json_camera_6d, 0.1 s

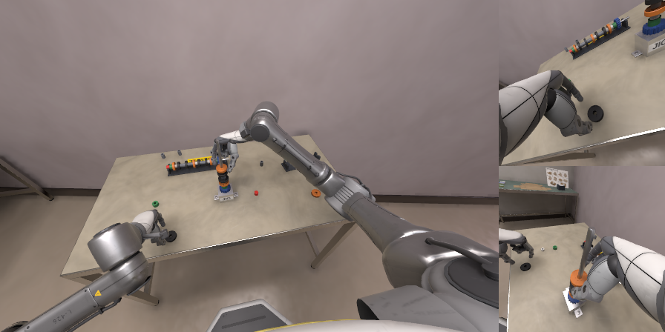R -98 -3 631, -23 88 40, -83 -40 39, 30, tips 13 19 134, 16 83 136, 7 47 72, -11 46 65. L -297 228 605, 8 67 74, 37 67 -64, 31, tips 13 -18 134, 16 -84 135, 7 -47 80, -11 -44 71. Base. Camera 1403, 0 -70 -72
{"right": {"position": [-0.098, -0.003, 0.631], "rotation": [-0.504, 0.246, -0.828, -0.832, -0.397, 0.388], "gripper": 0.030, "thumb": [0.013, 0.019, 0.134], "index": [0.016, 0.083, 0.136], "middle": [0.007, 0.047, 0.072], "ring": [-0.011, 0.046, 0.065]}, "left": {"position": [-0.297, 0.228, 0.605], "rotation": [0.926, -0.325, 0.192, 0.369, 0.670, -0.644], "gripper": 0.031, "thumb": [0.013, -0.018, 0.134], "index": [0.016, -0.084, 0.135], "middle": [0.007, -0.047, 0.080], "ring": [-0.011, -0.044, 0.071]}, "base": [0.000, 0.000, 0.000]}

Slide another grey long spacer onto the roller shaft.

{"right": {"position": [-0.097, -0.005, 0.632], "rotation": [-0.504, 0.246, -0.828, -0.832, -0.397, 0.388], "gripper": 0.031, "thumb": [0.013, 0.018, 0.134], "index": [0.016, 0.084, 0.136], "middle": [0.007, 0.047, 0.079], "ring": [-0.011, 0.044, 0.070]}, "left": {"position": [-0.297, 0.228, 0.605], "rotation": [0.926, -0.325, 0.193, 0.369, 0.670, -0.644], "gripper": 0.032, "thumb": [0.013, -0.017, 0.134], "index": [0.016, -0.083, 0.135], "middle": [0.007, -0.047, 0.080], "ring": [-0.011, -0.044, 0.071]}, "base": [0.000, 0.000, 0.000]}
